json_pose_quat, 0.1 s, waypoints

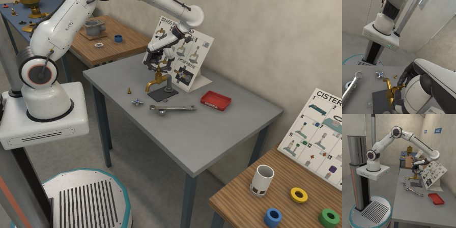R 538 149 982, -5 0 -100, -94 35 5, 5, tips 25 44 154, 26 79 157, 9 62 105, -14 57 94, -31 55 84. Base. Camera 223 -875 1570, 28 73 -62, 94 -33 4
{"arm": {"position": [0.538, 0.149, 0.982], "rotation": [0.021, 0.571, -0.821, -0.016], "gripper": 0.005, "thumb": [0.025, 0.044, 0.154], "index": [0.026, 0.079, 0.157], "middle": [0.009, 0.062, 0.105], "ring": [-0.014, 0.057, 0.094], "little": [-0.031, 0.055, 0.084]}, "base": [0.000, 0.000, 0.000]}

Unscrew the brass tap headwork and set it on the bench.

{"arm": {"position": [0.539, 0.148, 0.982], "rotation": [0.015, 0.627, -0.779, -0.020], "gripper": 0.000, "thumb": [0.025, 0.052, 0.152], "index": [0.027, 0.073, 0.154], "middle": [0.009, 0.061, 0.100], "ring": [-0.014, 0.057, 0.090], "little": [-0.030, 0.056, 0.080]}}
